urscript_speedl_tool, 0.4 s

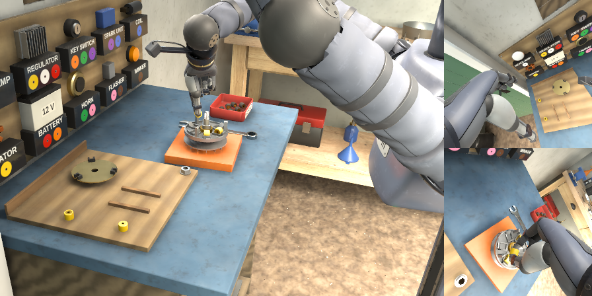R -35 433 1025, 14 99 -8, -16 10 98, 3, tips 15 33 124, 16 57 125, 7 44 65, -9 41 57, -21 41 52. L -118 126 788, 0 100 0, 100 0 -8, 96, tips 15 12 123, 21 -106 124, 4 -106 125, -13 -107 122, -28 -104 102. Base. Camera 570, 3 46 89, 100 -6 0

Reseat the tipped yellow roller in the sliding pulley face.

speedl(in_tool([-0.117, 0.089, 0.019, 0.01, -0.28, -0.83]), a=5) # right
rq_move(254) # right
set_thumb([0.000, 0.000, 0.000]) # right
set_index([0.000, 0.000, 0.000]) # right
set_middle([0.000, 0.003, -0.002]) # right
set_ring([-0.002, 0.002, -0.001]) # right
set_little([0.000, 0.000, 0.000]) # right
speedl(in_tool([0.000, 0.000, 0.000, 0.00, 0.00, 0.00]), a=5) # left
rq_move(0) # left
set_thumb([0.000, 0.000, 0.000]) # left
set_index([0.000, 0.000, 0.000]) # left
set_middle([0.000, 0.000, 0.000]) # left
set_ring([0.000, 0.000, 0.000]) # left
set_little([0.000, 0.000, 0.000]) # left
set_base([0.000, 0.000, 0.000])
